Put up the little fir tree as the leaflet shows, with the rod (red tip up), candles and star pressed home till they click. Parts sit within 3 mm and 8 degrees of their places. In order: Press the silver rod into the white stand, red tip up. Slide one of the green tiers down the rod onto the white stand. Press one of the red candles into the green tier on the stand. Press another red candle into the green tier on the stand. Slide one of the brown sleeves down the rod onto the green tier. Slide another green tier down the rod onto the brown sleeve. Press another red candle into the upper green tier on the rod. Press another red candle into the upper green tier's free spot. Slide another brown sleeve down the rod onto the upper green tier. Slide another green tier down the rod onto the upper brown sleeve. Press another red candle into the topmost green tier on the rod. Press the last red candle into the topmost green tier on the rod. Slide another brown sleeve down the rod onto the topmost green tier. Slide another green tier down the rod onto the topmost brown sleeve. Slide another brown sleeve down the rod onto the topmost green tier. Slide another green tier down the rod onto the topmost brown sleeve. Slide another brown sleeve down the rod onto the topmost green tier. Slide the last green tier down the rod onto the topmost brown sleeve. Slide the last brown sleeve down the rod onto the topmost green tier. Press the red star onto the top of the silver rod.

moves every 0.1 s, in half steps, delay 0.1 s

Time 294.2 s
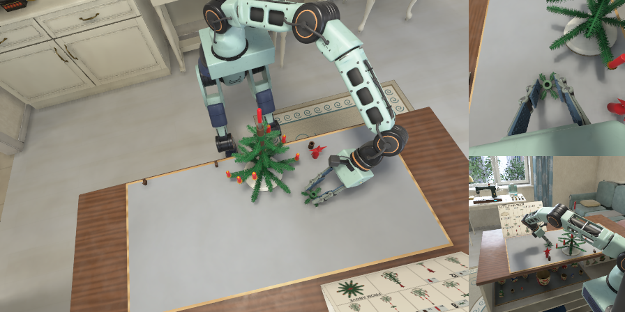C564 R540701308447582479463500593037e536611392

hold
hold
hold
hold
hold
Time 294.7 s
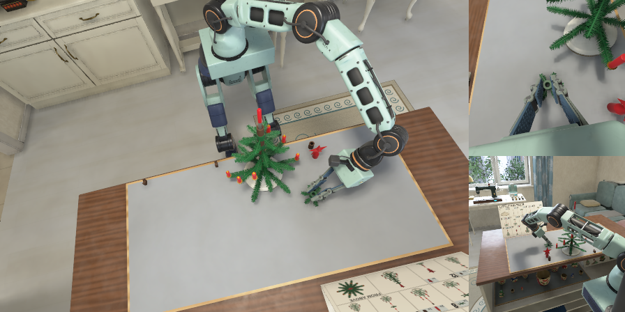C564 R540701308447582479463500593020e536611392

hold
R498474501500494500500
R496446501500484500500
R493418504500474500500
R487404506500468500500
R485400507500466500500
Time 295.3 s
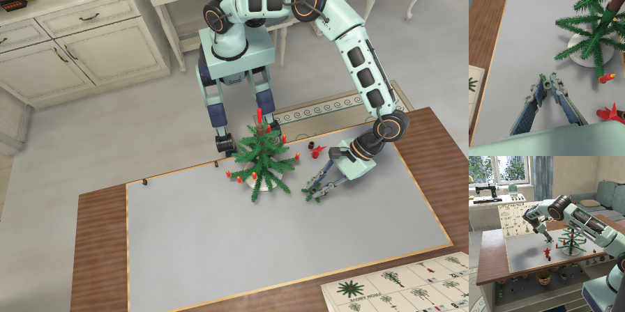C564 R539688308450582471450500587020e535600397

R484402506501464502500
R484402506501462502500
R481404505501464502500
R481408508501464502500
R482408507501464502500
